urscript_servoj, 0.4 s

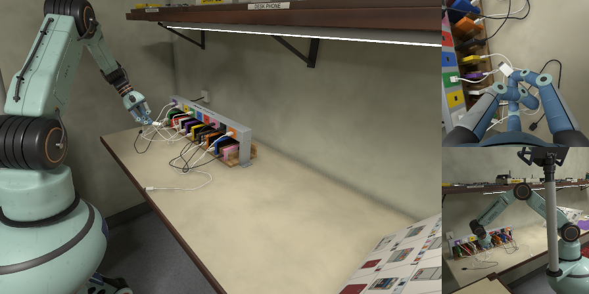R joints -55 39 90 -43 68 -56, 395 339 122, 35 -47 -81, -60 56 -57, 11, tips 0 29 103, 5 -2 141, -6 -2 142. Torso joints 287. Base. Camera 7 -655 536, 55 70 -46, 79 -62 1
servoj([-0.9547, 0.6746, 1.5665, -0.7514, 1.1817, -0.9741])
rq_move(235)
set_thumb([0.000, 0.029, 0.103])
set_index([0.005, -0.002, 0.141])
set_middle([-0.006, -0.002, 0.142])
set_torso([0.287])
set_base([0.000, 0.000, 0.0000])

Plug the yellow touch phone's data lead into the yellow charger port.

servoj([-0.9818, 0.6146, 1.6316, -0.9235, 1.0642, -1.3000])
rq_move(233)
set_thumb([0.000, 0.030, 0.103])
set_index([-0.005, -0.003, 0.136])
set_middle([0.006, -0.004, 0.135])
set_base([0.000, 0.000, -0.0002])
